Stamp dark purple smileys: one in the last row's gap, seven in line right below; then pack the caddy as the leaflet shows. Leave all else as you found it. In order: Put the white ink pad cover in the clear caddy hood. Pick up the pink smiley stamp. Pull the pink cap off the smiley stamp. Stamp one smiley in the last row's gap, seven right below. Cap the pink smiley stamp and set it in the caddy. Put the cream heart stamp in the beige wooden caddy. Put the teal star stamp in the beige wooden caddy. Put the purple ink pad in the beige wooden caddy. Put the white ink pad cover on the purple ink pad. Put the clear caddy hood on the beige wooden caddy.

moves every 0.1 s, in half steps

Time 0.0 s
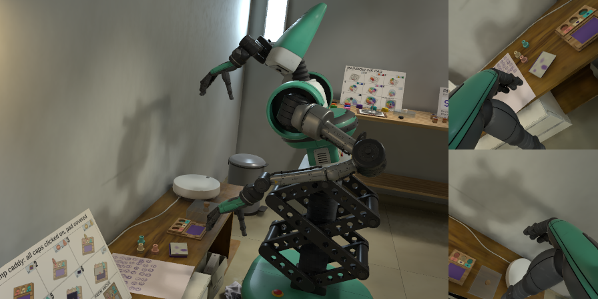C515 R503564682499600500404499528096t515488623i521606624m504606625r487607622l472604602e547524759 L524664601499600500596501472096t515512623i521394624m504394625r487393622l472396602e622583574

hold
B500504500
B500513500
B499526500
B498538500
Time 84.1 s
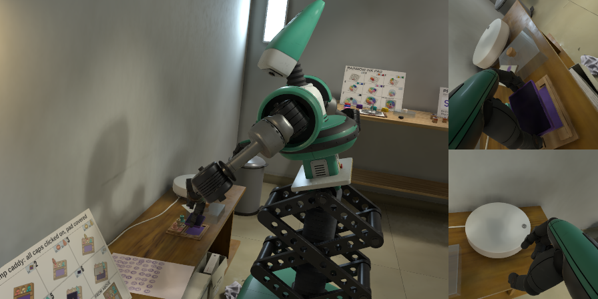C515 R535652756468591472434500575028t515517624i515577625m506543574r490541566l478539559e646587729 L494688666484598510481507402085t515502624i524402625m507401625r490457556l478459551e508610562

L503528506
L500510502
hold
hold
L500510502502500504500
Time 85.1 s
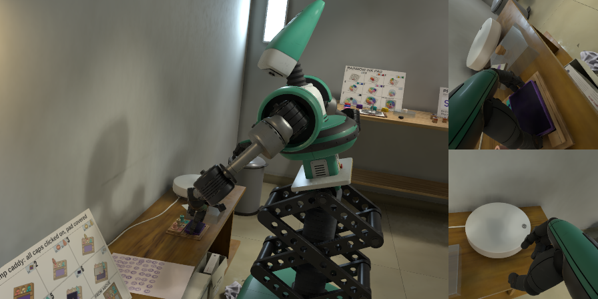C515 R535652756468591472434500575028t515517624i515577625m506543574r490541566l478539559e646587729 L494696667480597512478507403085t515502624i524402625m507401625r490457556l478459551e510613565

L500506496493500491500
L498508502487502485500
L495508506485502484500
L498508504489500487500
L498504502495500493500
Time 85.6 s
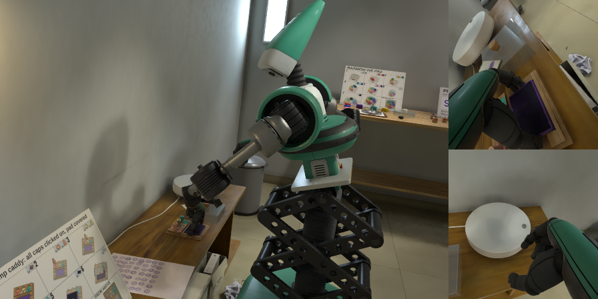C515 R535652756468591472434500575028t515517624i515577625m506543574r490541566l478539559e646587729 L494698667491600503478501403085t515502624i524402625m507401625r490457556l478459551e507611570

L500502500498500498500
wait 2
L500500500t501489501i500506501m500505500
Lt500496500i500502500m500502500
Lt500501500i500499500m500499500
Lt500501500i500499500m500498500
Lt500501500i500498500m500498500
Lt500502500i500497500m500497500
Lt500506500i500498501m500494500r500501501l500501501
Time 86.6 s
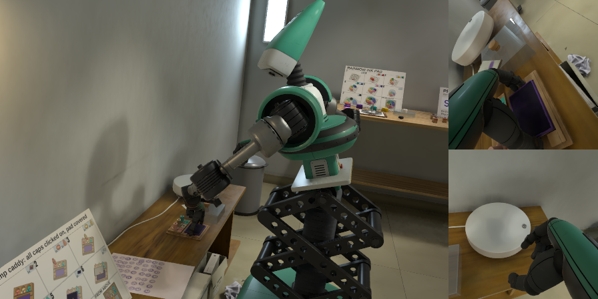C515 R535652756468591472434500575028t515517624i515577625m506543574r490541566l478539559e646587729 L494698667491600502478500403092t515505624i524398625m507399625r490457556l478459551e507611570

Lt500507499i500496500m500492500r500501502l500501504
Li500497499r500502506l500501503
Lm500498500r500501504l501501505
Lm500501500r500502506l501501504
Li500497499m500503500r500501505l501501504
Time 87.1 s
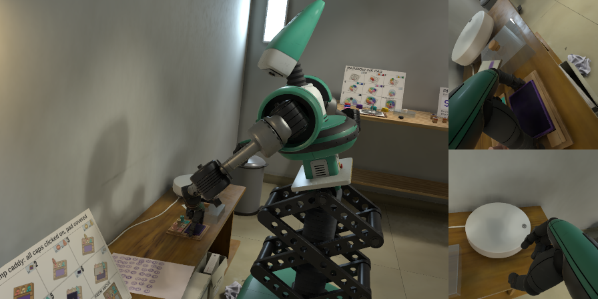C515 R535652756468591472434500575028t515517624i515577625m506543574r490541566l478539559e646587729 L494698667491600502478500403096t515511623i524398625m507393625r490459563l478461557e507611570

Li500496498
Li500495498
L498498498l500500501
Li500495498r500500501
hold
L500500500i500498499
Lt500500501i501499500
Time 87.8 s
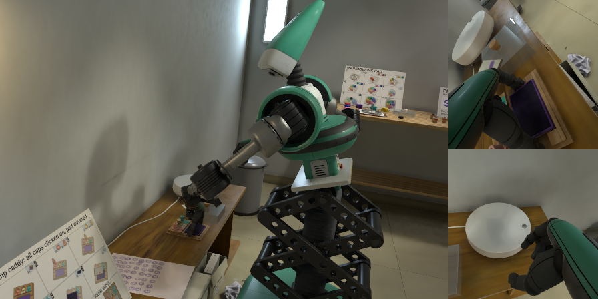C515 R535652756468591472434500575028t515517624i515577625m506543574r490541566l478539559e646587729 L494698667491600502478500403096t515511623i523397625m507394625r490460566l479461560e506611570

hold
hold
L500478500t501500500i500498499
L500458500500498500500
L498446502500490500500
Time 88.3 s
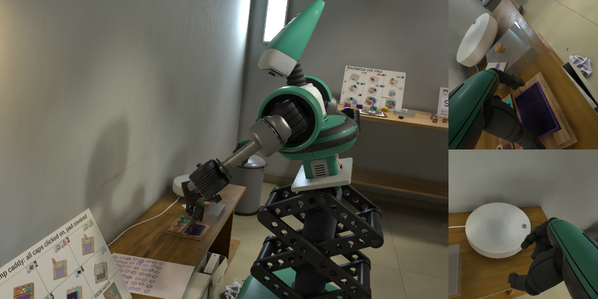C515 R535652756468591472434500575028t515517624i515577625m506543574r490541566l478539559e646587729 L493692667491600502479500402096t515512623i524398626m507395625r490460566l479461560e506610569

L502452504498482498500
L501452514498474498500
L497454526498466498500e502502504
L494462544498462498500
L490472559498462498500
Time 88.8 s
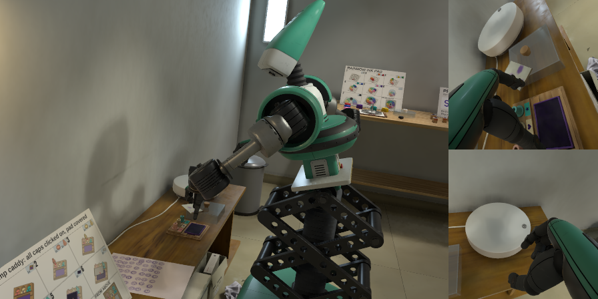C515 R535652756468591472434500575028t515517624i515577625m506543574r490541566l478539559e646587729 L493681673493600499505499400096t516512623i523399626m507395625r490460566l479461560e506610568

L489486569498464498500
L488492575498464500500
L488498577496464500500
L488502579498462500500
L488506577498464500500
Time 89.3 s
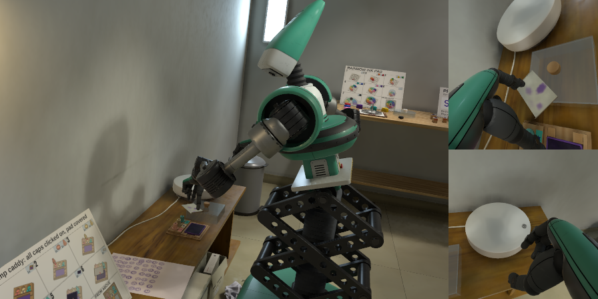C515 R535652756468591472434500575028t515517624i515577625m506543574r490541566l478539559e646587729 L490681692496600495537497407096t516512623i523399626m507395625r490460566l479461560e510616587

L491508571498466500500
L493510552498472500500
L497516530500478500500
L499512512
hold
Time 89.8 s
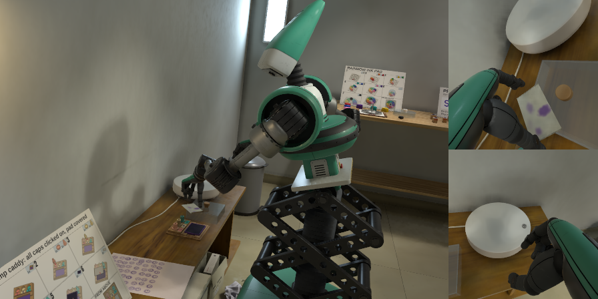C515 R535652756468591472434500575028t515517624i515577625m506543574r490541566l478539559e646587729 L488683702498600493554496416096t516512623i523399626m507395625r490460566l479461560e516618602

L500500502500500502500
hold
hold
L498512500
L498524502
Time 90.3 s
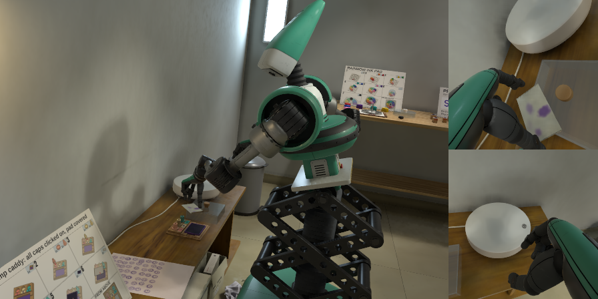C515 R535652756468591472434500575028t515517624i515577625m506543574r490541566l478539559e646587729 L488685702497600493554496416096t516512623i523399626m507395625r490460566l479461560e516618602

L498532502
L500528500e501498508
L500522500e497496506
L500514500e493494505
hold
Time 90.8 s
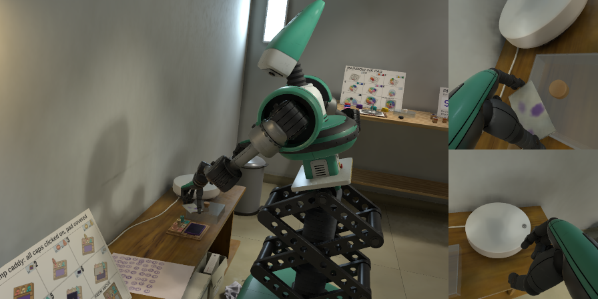C515 R535652756468591472434500575028t515517624i515577625m506543574r490541566l478539559e646587729 L488691702497600493554496416096t516512623i523399626m507395625r490460566l479461560e517617604

hold
hold
L500500500t499492502i500502500m500506501
L500502500i500502500e494494501
Lt500493501i500501499m500505500
Lt501499501i500495499m500504500
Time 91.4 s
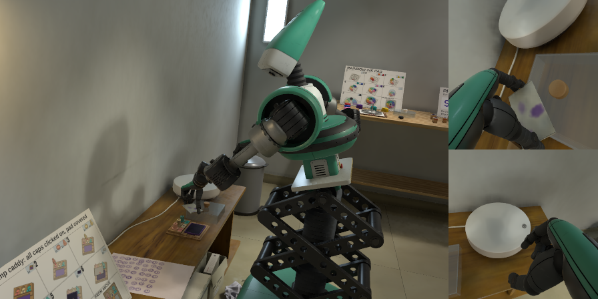C515 R535652756468591472434500575028t515517624i515577625m506543574r490541566l478539559e646587729 L488691702497600493554496416094t515510623i523401626m506401625r490460566l479461560e515616605

Lm500504500
Lt500499501m500505500
Lt500495502i500499500m500501500
Lt500492502i500501500m500502500r500500497l500500498
Lm500501500l501500497
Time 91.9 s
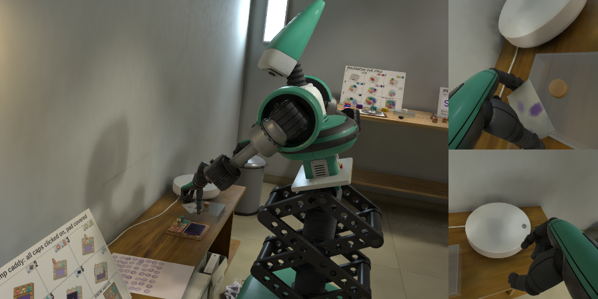C515 R535652756468591472434500575028t515517624i515577625m506543574r490541566l478539559e646587729 L488691702497600493554496416093t515508624i523399626m506402625r490460565l478461559e515616605

Lm500503500
Li500502501r500500497l501499497
Lt499496501m500504500
L500498500r500500497l500500498
L500486500r499499498l500499498
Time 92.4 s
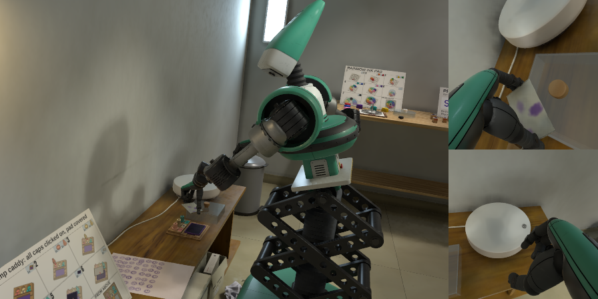C515 R535652756468591472434500575028t515517624i515577625m506543574r490541566l478539559e646587729 L488691702497600493554496416093t515508624i523398626m506402625r491460561l479460555e515616605

L500472498500502500500
L500460496500510500500
L503456488500520500500
L505460468500528500500
L509468449500534500500
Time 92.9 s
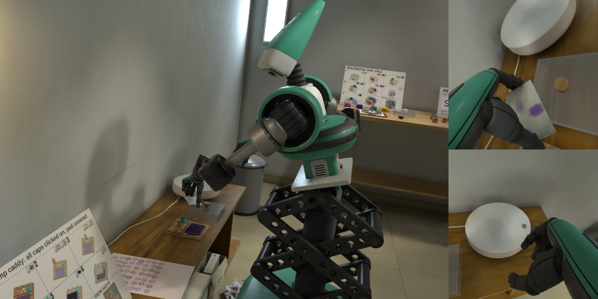C515 R535652756468590472434500575028t515517624i515577625m506543574r490541566l478539559e646587729 L489681698495600494541496409092t514508624i523398626m506403625r490459560l479459554e511614598

L513482429500538498500e466482418
L516490419500540498500
L517498413500540498500
L517504415500538498500t501495501m500502500r500499499
L514512419498538498500
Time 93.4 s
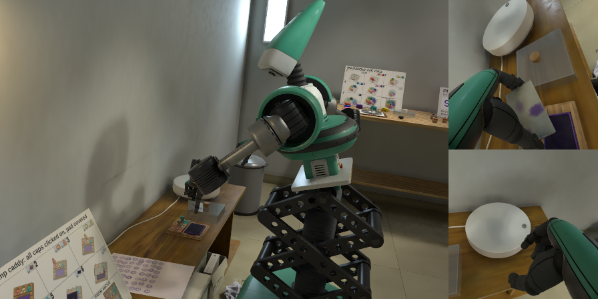C515 R535652756468591472434500575028t515517624i515577625m506543574r490541566l478539559e646587729 L492679680494600496511496401092t514508624i523398626m506403625r490459559l479459554e504610577

L513522429498538498500
L511538447500538498500
L508548465500536500500
L504548480500530500500
L501540492500522500500
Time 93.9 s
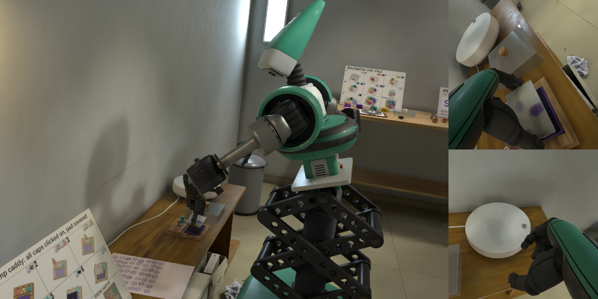C515 R535652756468591472434500575028t515517624i515577625m506543574r490541566l478539559e646587729 L494690668493600497478496403092t515507624i523398626m506403625r490458559l479459554e503607570

L500524498
hold
L500500500
hold
L500502500498500498500e493494505
L498510500493500485500
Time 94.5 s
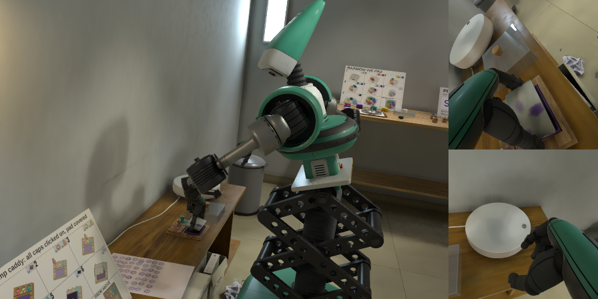C515 R535652756468591472434500575028t515517624i515577625m506543574r490541566l478539559e646587729 L494692668494600497475495403092t515507624i523398626m506403625r490458559l479459554e503607572

L494516501490498475500
L496518504494498479500
L500516502
L500514498
L500510500
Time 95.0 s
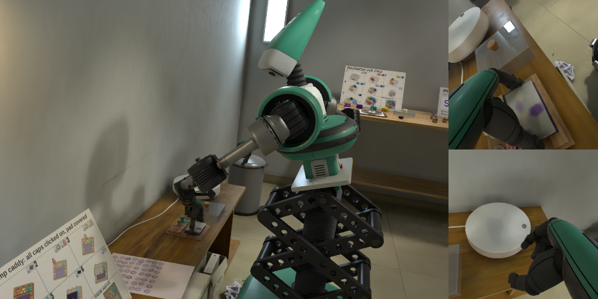C515 R535652756468591472434500575028t515517624i515577625m506543574r490541566l478539559e646587729 L494696668505600493475495403092t515507624i523398626m506403625r490458559l479459554e503609577

L500508500
hold
hold
L500502498t500496501m500500501
L500500498t500499500i500501500
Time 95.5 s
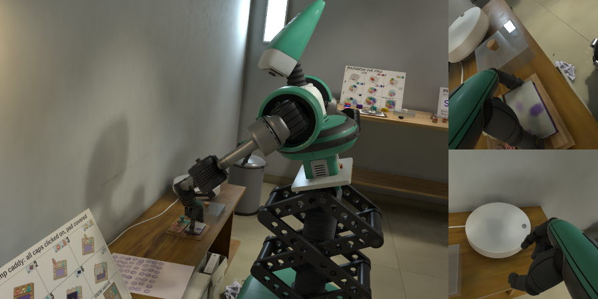C515 R535652756468591472434500575028t515517624i515577625m506543574r490541566l478539559e646587729 L494697668505600494475495403092t515508624i523398626m507404625r490458559l479459554e504609577

Lt500501500i500499500m500499500
Lt500501500
Lt500501500i500498500m500498500
Lt500502500m500497500
Lt500503499m500495500
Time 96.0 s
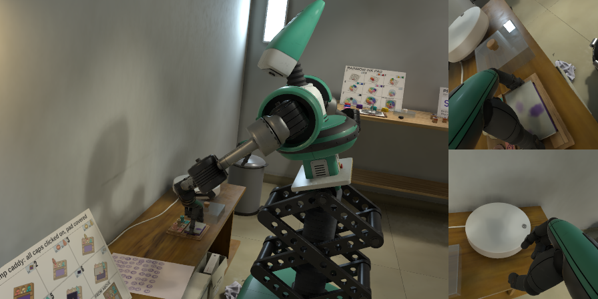C515 R535652756468591472434500575028t515517624i515577625m506543574r490541566l478539559e646587729 L494697668505600493475495403095t515511624i523398626m507403625r490458559l479459554e504609577

Lm500494500
Lm500494500
Lm500495500
hold
hold
hold
Lm500499500
hold
hold
Lm500501500
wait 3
Lm500501500
hold
Lm500502500
hold
hold
Lm500502501
hold
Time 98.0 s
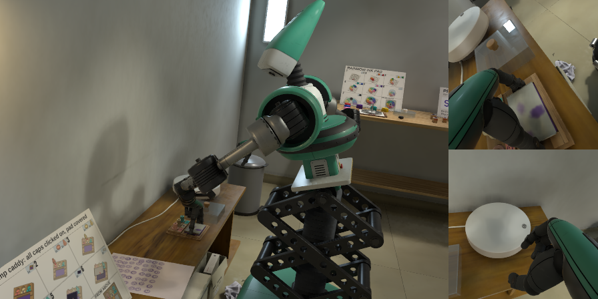C515 R535652756468591472434500575028t515517624i515577625m506543574r490541566l478539559e646587729 L494697668505600493475495403096t515513623i523399626m507398624r490458559l479459554e504609577

L500484500
L500462500
L500460500m500498500r500500502l500501501
Li500497499m500495500l500500502
L500496500498500500500t500499500l500500503
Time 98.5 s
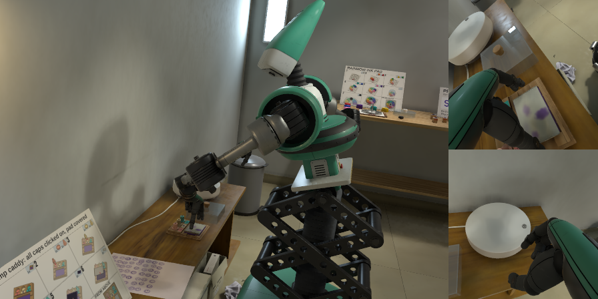C515 R535652756468591472434500575028t515517624i515577625m506543574r490541566l478539559e646587729 L494691668505600493475495403096t515513623i523398626m507397625r490458560l478460554e502607575

Li500496499r500500502l500500503
Lr500500502
Lr500500502l500500502
Lr500500502l500500501
Lr500500502
Ll501501501
Lr500501501
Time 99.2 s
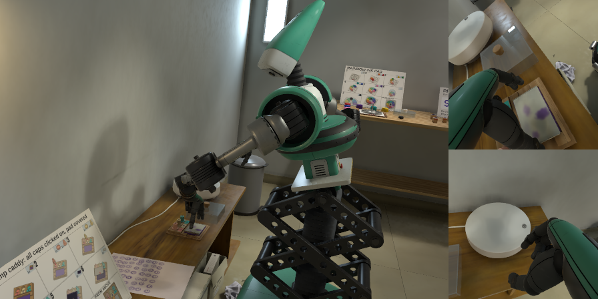C515 R535652756468591472434500575028t515517624i515577625m506543574r490541566l478539559e646587729 L494691668505600492475494403096t515512623i523395624m507395625r490459565l479460559e502607575

Lr500501501
Ll500501501
Lr500501501
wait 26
L502474502502498500500t500491501i500506501m500504500
L503452510502494502500t500486501i500511501m500509500
L506442537502490504500t500484501i501514500m500512500e483476506
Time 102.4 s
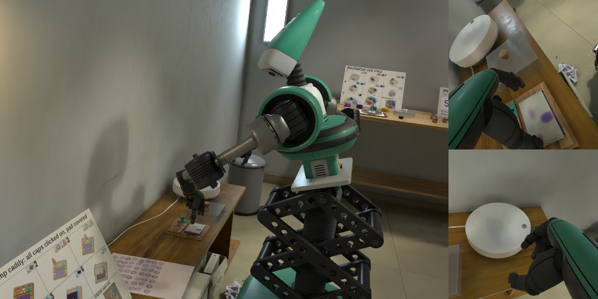C515 R535652756468591472434500575028t515517624i515577625m506543574r490541566l478539559e646587729 L495685669504600493478495403084t515501624i523403626m507401625r490460566l478461560e501605573

L512450563502488504500t500486500i501511500m500512500e484484535
L518464586504490502500t500486500i500511500m500512500e492496560
L519480594504490502500t500493500i500512500m500512500e503506573
L520492599504490504500i500501500m500508500e510508581
L520496599504490504500t500494500i500501500m500501500r500500499l501499499
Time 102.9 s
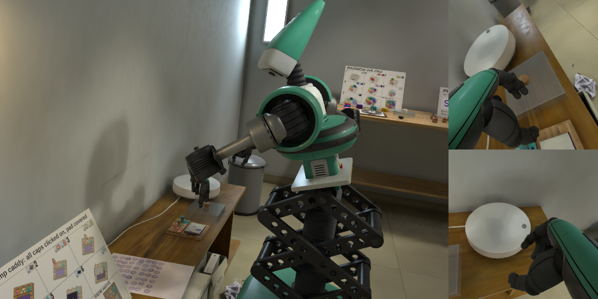C515 R535652756468591472434500575028t515517624i515577625m506543574r490541566l478539559e646587729 L499679692502600496487496401055t515488624i524417625m507418625r490460566l478461560e500604588

L521502595504490504500t500499500i500503500m500502500r500499500l501500500
L518504586504490504500i500501500m500501500
L513506568502492504500t500497500i500503500m500505500r500500499l500500499
L509504547502494502500t500499500i500502500r500501500l500499500
L506502525502496502500t500497500m500501500
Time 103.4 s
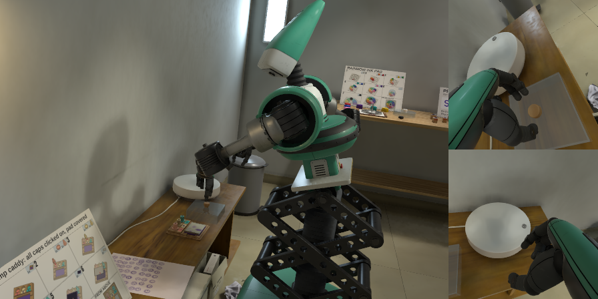C515 R535652756468591472434500575028t515517624i515577625m506543574r490541566l478539559e646587729 L503679709501600498494498400048t515484624i524420625m507421625r490460565l479461559e506606606

Lt500501500i500502500m500501500r500500501l500500501
hold
hold
L500514500t500496500i500505500m500505500
L500526502
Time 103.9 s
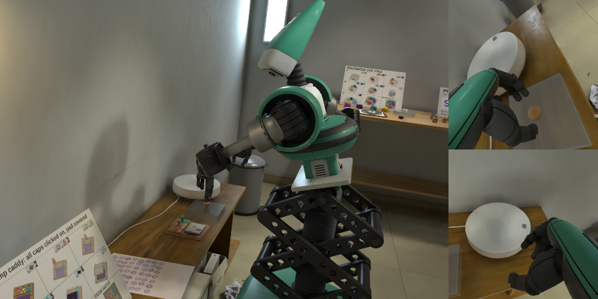C515 R535652756468591472434500575028t515517624i515577625m506543574r490541566l478539559e646587729 L502681710500600498495498400044t515483624i524424626m507424625r490460566l479461560e507606607

L502536502t500496500i500505500m500505500
L502536500t500496500i500505500m500505500
L500528500i500505500m500505500
L500518500t500496500i500505500m500505500
Lt500496500i500506500m500505500
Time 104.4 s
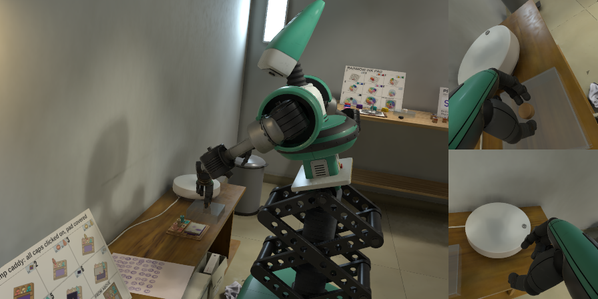C515 R535652756468591472434500575028t515517624i515577625m506543574r490541566l478539559e646587729 L503688710500600498494498400031t515477624i524432626m507431625r490460566l479461560e511609610

L500502500t500496500i500505500m500505500
Lt500496500i500506500m500505500
Lt500496500i500506500m500505500
Lt500496500i500506500m500505500
Lt500499500i500501500m500501500
Lt501491498i499504498m499503498r500500499l500500499
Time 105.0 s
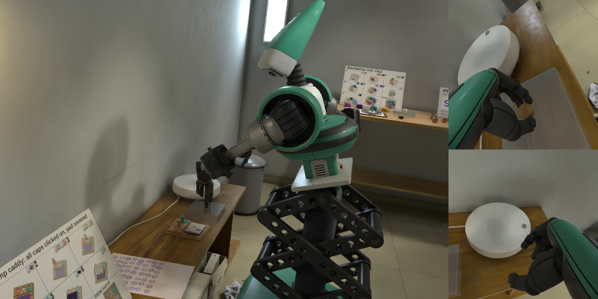C515 R535652756468591472434500575028t515517624i515577625m506543574r490541566l478539559e646587729 L503688710500600498494498400021t515474625i524439626m507437626r490460566l479461560e511609610

Lt501483495i498507497m499507496r500500497l501500497
Lt502478493i498510496m499510495
Lm500509496r500500497
Li498511496m500510496r500500497l501500497
hold
Lr500500497
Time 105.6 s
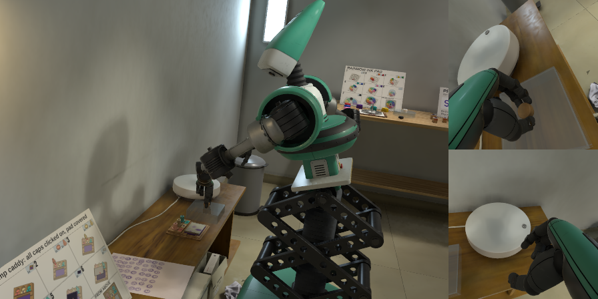C515 R535652756468591472434500575028t515517624i515577625m506543574r490541566l478539559e646587729 L503689710500600498494498400018t515471624i523439625m506438625r490460561l479461555e511609610

L500490500r500500497l500500498
L500478498e485488492
L499456494t502479493r500499498l500500498
L494442483
L486444460
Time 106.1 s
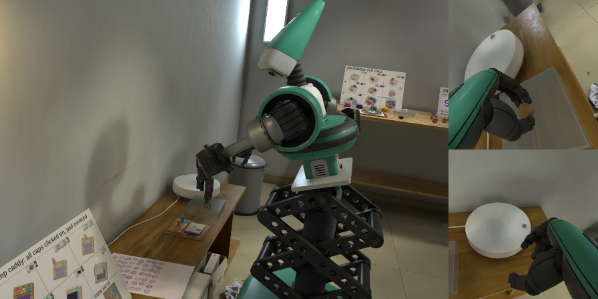C515 R535652756468590472434500575028t515517624i515577625m506543574r490541566l478539559e646587729 L502681709499600498495498400018t515471624i523439625m506438625r491460558l479461553e506606606

L476458435r499499499l500499499
L470476419
L469486412500502498500e474486417
L469496410r500499499l500499499
L467498412
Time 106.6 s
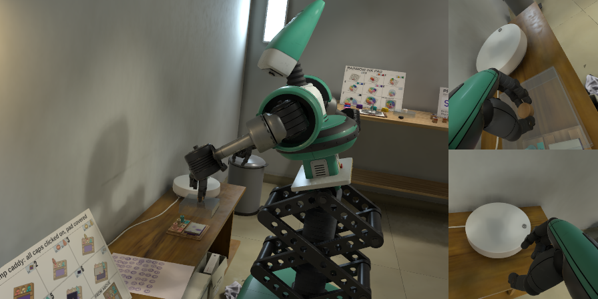C515 R535652756468591472434500575028t515517624i515577625m506543574r490541566l478539559e646587729 L496675692499600499494499400018t515471624i523439625m506438625r490459557l479460552e499603586

L469504412
L468504416t501480493r500499499l500499500
L475506429
L481504446
L491502471
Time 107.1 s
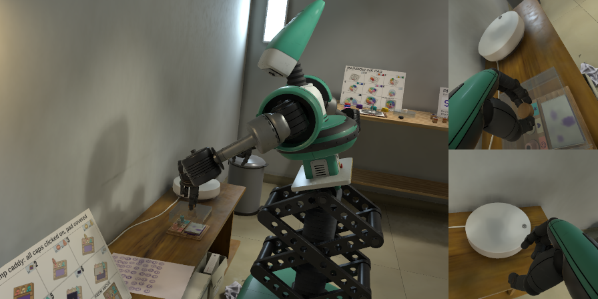C515 R535652756468591472434500575028t515517624i515577625m506543574r490541566l478539559e646587729 L488676670500600499494499400018t515471624i523439625m506438625r490457556l478458551e499601569

hold
hold
L500512500498502500500e497498508
L500524500498504500500e499502512
L500532500e503510512
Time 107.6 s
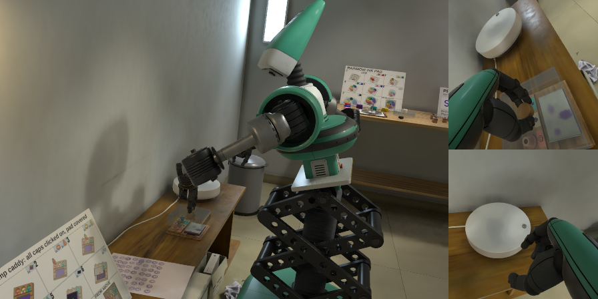C515 R535652756468591472434500575028t515517624i515577625m506543574r490541566l478539559e646587729 L487679669500600498492498400018t515471624i523439625m506438625r490457556l478458551e499601569

L502532500e505514509
L500528500e505512507
L500522500e505508507
L500518502
L500516500
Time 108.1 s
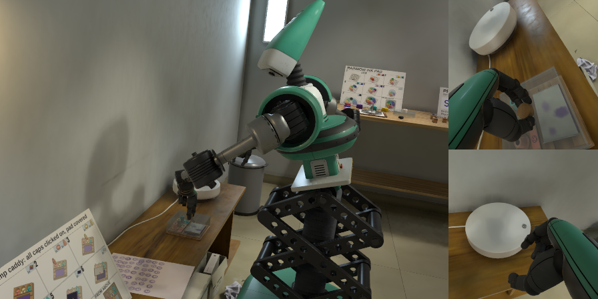C515 R535652756468591472434500575028t515517624i515577625m506543574r490541566l478539559e646587729 L487686669500600498492498400018t515471624i523439625m506438625r490457556l478458551e500604571

hold
L500502498
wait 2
Lt501489497i500505498m500505498
Lt501500500i500501500m500501500
Lt500501500i500499500m500499500
Lt500501500i499498500m500498500
Lt500502500i499498500m500498500
Lt500502500i500497500m500497500
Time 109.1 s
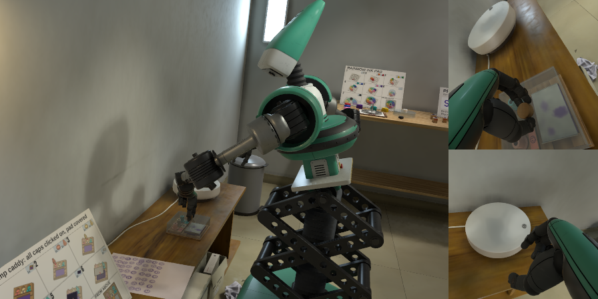C515 R535652756468591472434500575028t515517624i515577625m506543574r490541566l478539559e646587729 L488687669500600498492498400023t515474624i523437625m506435625r490457556l478458551e501604572

Lt500508500i500489500m500490500r500500503l501502502
L500498500t500511500i500484500m500485500r500501504l500501503
Lt500509500i500488500m500489500r500502507l501502506
Li500493500l500501504
L500498502i500499500r500500504
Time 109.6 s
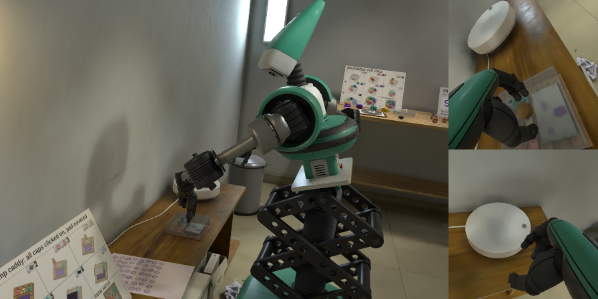C515 R535652756468591472434500575028t515517624i515577625m506543574r490541566l478539559e646587729 L488687669500600498492498400048t515484624i523421625m506421625r490459562l479460556e501604572

Lr500500502l500500502
Lr500500502
L500498500
Lr500500502l500500501
hold
L500486500
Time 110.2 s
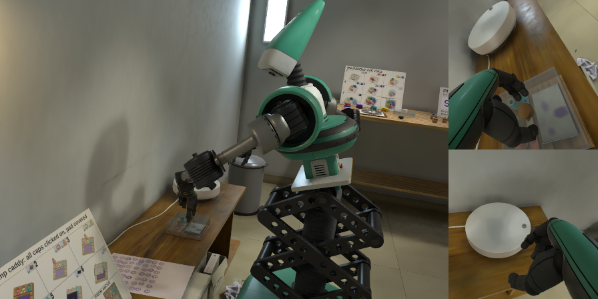C515 R535652756468591472434500575028t515517624i515577625m506543574r490541566l478539559e646587729 L487686669500600498492498400049t515485624i523421625m506421625r490459566l478460559e501604572

L500464500l501501501
L507440493
L520426480502500500500
L534424463
L545432450
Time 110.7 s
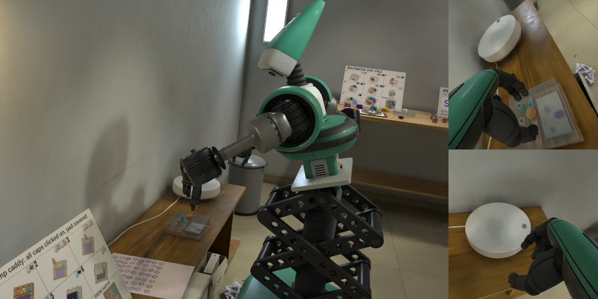C515 R535652756468590472434500575028t515517624i515577625m506543574r490541566l478539559e646587729 L492670664499600499492499400049t515485624i523421625m506421625r490459566l479461560e499599563

L552440445e509468431
L554446445500500498500e513468433
L547454452
L536466463500500498500
L520478478
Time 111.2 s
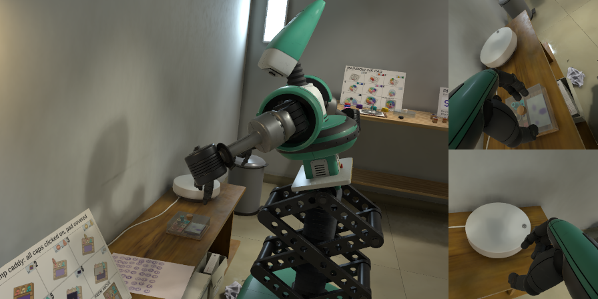C515 R535652756468591472434500575028t515517624i515577625m506543574r490541566l478539559e646587729 L503659653500600500493500400049t515485624i523421625m506421625r490459566l479461560e502592548

L509490491
hold
hold
hold
hold
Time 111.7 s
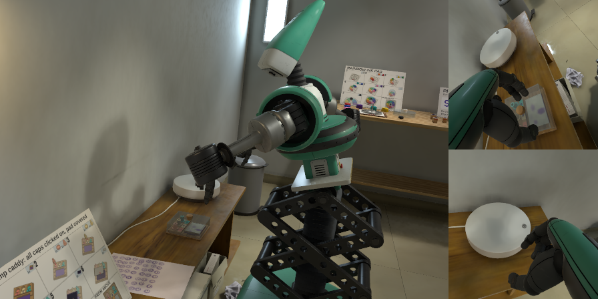C515 R535652756468591472434500575028t515517624i515577625m506543574r490541566l478539559e646587729 L504658652500600500492500400049t515485624i523421625m506421625r490459566l479461560e503592546

hold
L500500500
hold
